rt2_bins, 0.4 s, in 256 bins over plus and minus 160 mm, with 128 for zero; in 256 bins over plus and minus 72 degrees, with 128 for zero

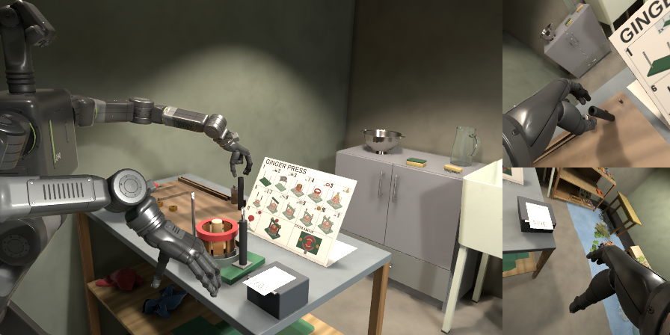R 401 -404 990, 0 0 -100, 99 -17 0, 96, tips 15 -12 123, 21 106 124, 4 106 125, -13 107 122, -28 104 102. L 596 408 964, 0 0 -100, -86 -52 0, 38, tips 15 -20 124, 23 -73 125, 7 -73 126, -10 -40 66, -21 -39 59. Base. Camera 435 -1117 1434, 13 95 -28, 99 -13 1

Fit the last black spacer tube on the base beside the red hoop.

0 128 128 128 128 128 128 0 128 128 128 128 128 128 128 128 128 128 128 128 128 128 128 128 128 105 128 128 128 155 128 128 128 128 128 128 128 128 128 128 128 128 128 128 128 128 128 128
